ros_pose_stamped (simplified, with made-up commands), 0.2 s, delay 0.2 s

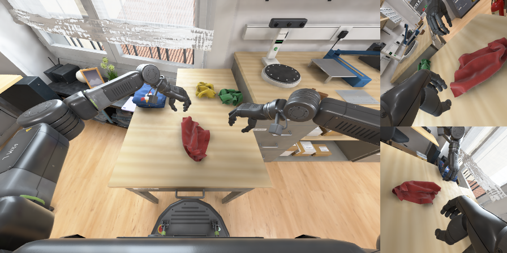R 432 -200 900, 6 7 -100, 64 76 9, 39, tips 15 20 124, 21 74 125, 4 74 125, -12 75 121, -28 76 110. L 561 50 872, 10 1 -99, -9 100 0, 29, tips 15 -26 124, 21 -69 125, 4 -71 125, -12 -69 121, -28 -71 109. Base. Head 0 49. Camera 108 -1 1332, 60 0 -80, 0 -100 0
right_pose: {position: {x: 0.4324, y: -0.1998, z: 0.9000}, orientation: {x: 0.341, y: 0.939, z: 0.043, w: 0.016}}
right_gripper: {position: 0.0388}
right_thumb: {thumb_x: 0.0148, thumb_y: 0.0198, thumb_z: 0.1243}
right_index: {index_x: 0.0211, index_y: 0.0736, index_z: 0.1255}
right_middle: {middle_x: 0.0039, middle_y: 0.0737, middle_z: 0.1251}
right_ring: {ring_x: -0.0120, ring_y: 0.0747, ring_z: 0.1215}
right_little: {little_x: -0.0279, little_y: 0.0764, little_z: 0.1096}
left_pose: {position: {x: 0.5607, y: 0.0500, z: 0.8717}, orientation: {x: -0.043, y: 0.998, z: 0.000, w: 0.051}}
left_gripper: {position: 0.0288}
left_thumb: {thumb_x: 0.0152, thumb_y: -0.0261, thumb_z: 0.1240}
left_index: {index_x: 0.0213, index_y: -0.0691, index_z: 0.1252}
left_middle: {middle_x: 0.0041, middle_y: -0.0707, middle_z: 0.1250}
left_ring: {ring_x: -0.0121, ring_y: -0.0695, ring_z: 0.1215}
left_little: {little_x: -0.0280, little_y: -0.0715, little_z: 0.1092}
base: {forward: 0.0000, left: 0.0000, turn_left: 0.000}
head: {pan: 0.001, tilt: 0.850}

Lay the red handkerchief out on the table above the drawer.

right_pose: {position: {x: 0.4324, y: -0.1997, z: 0.8999}, orientation: {x: 0.341, y: 0.939, z: 0.043, w: 0.016}}
right_gripper: {position: 0.0390}
right_thumb: {thumb_x: 0.0150, thumb_y: 0.0204, thumb_z: 0.1243}
right_index: {index_x: 0.0210, index_y: 0.0729, index_z: 0.1254}
right_middle: {middle_x: 0.0039, middle_y: 0.0733, middle_z: 0.1251}
right_ring: {ring_x: -0.0125, ring_y: 0.0744, ring_z: 0.1215}
right_little: {little_x: -0.0278, little_y: 0.0762, little_z: 0.1095}
left_pose: {position: {x: 0.5755, y: 0.0242, z: 0.8389}, orientation: {x: 0.068, y: 0.996, z: -0.004, w: 0.051}}
left_gripper: {position: 0.0134}
left_thumb: {thumb_x: 0.0157, thumb_y: -0.0320, thumb_z: 0.1227}
left_index: {index_x: 0.0211, index_y: -0.0649, index_z: 0.1244}
left_middle: {middle_x: 0.0041, middle_y: -0.0675, middle_z: 0.1242}
left_ring: {ring_x: -0.0121, ring_y: -0.0687, ring_z: 0.1215}
left_little: {little_x: -0.0278, little_y: -0.0707, little_z: 0.1092}
